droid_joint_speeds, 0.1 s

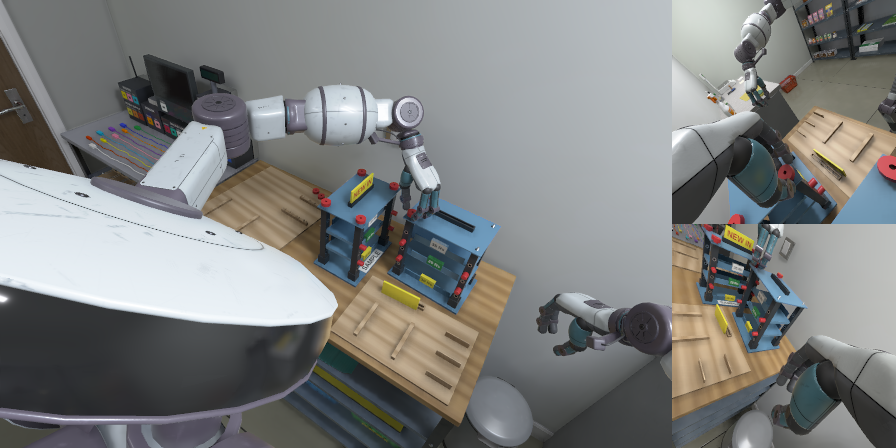R joints 119 58 -112 101 99 -40 -10, 732 -244 197, 1 0 -100, 67 74 1, 31, tips 22 32 153, 33 84 154, 9 83 154. L joints 113 44 -95 78 128 -74 -69, 764 190 273, -1 0 -100, 12 99 0, 24, tips 21 -34 154, 34 -78 155, 9 -79 155. Torso joints 514. Base. Camera 68 -180 890, 54 51 -67, 72 -69 5

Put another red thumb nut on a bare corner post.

[0.00, 0.00, -0.01, 0.01, -0.02, 0.01, 0.02, 0.74, 0.000, 0.000, 0.000, 0.000, 0.000, 0.000, 0.000, 0.000, 0.000, 0.10, 0.23, -0.14, 0.38, -0.20, 0.62, 0.86, 0.71, 0.000, 0.016, -0.005, -0.005, -0.029, 0.000, 0.000, -0.026, -0.005, 0.003, 0.000, 0.000, 0.00]
